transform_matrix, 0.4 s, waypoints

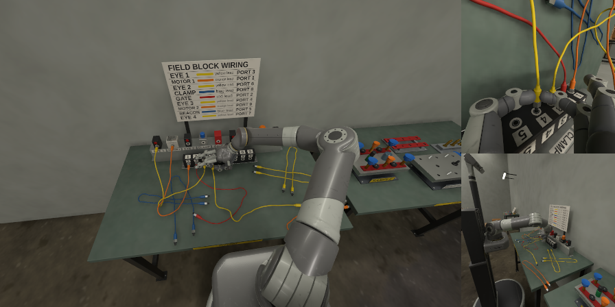R 643 162 38, 4 61 -79, 2 79 62, 5, tips 0 -16 157, 30 95 176, 0 12 160, -30 95 176. Base. Head -8 47. Camera 19 146 815, 67 -9 -73, -14 -99 0
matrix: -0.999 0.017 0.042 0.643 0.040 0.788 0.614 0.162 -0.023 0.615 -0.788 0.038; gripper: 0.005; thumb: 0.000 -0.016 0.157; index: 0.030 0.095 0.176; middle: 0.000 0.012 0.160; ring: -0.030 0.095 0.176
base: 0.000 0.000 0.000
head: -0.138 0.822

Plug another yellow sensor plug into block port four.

matrix: -0.999 0.016 0.035 0.656 0.034 0.787 0.616 0.163 -0.018 0.616 -0.787 0.036; gripper: 0.000; thumb: 0.000 -0.003 0.149; index: 0.030 0.096 0.176; middle: 0.000 -0.010 0.145; ring: -0.030 0.096 0.176
